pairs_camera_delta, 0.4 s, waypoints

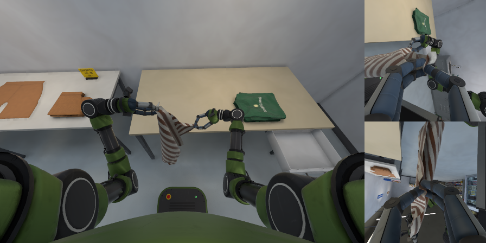R 86 28 780, -82 51 27, 42 85 -32, 0, tips 0 -10 144, 12 0 145, -12 3 146. L -118 -53 566, 86 8 50, 51 -23 -83, 0, tips 0 5 142, 12 -7 145, -12 -5 143. Base. Head 0 57. Camera 1714, 0 -54 -84

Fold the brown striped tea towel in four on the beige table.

R: position x=+10 y=-7 z=-21 rotation rx=+6.6 ry=+5.2 rz=-0.3 thumb thumb_x=+0 thumb_y=+28 thumb_z=-17 index index_x=+0 index_y=-20 index_z=-12 middle middle_x=+0 middle_y=-23 middle_z=-13 | L: position x=-49 y=+32 z=+46 rotation rx=-0.1 ry=-7.2 rz=-10.9 thumb thumb_x=+0 thumb_y=-21 thumb_z=-13 index index_x=+0 index_y=+17 index_z=-9 middle middle_x=+0 middle_y=+16 middle_z=-8 | base forward=-1 left=+0 turn_left=+0.0 | head pan=-0.1 tilt=+0.1
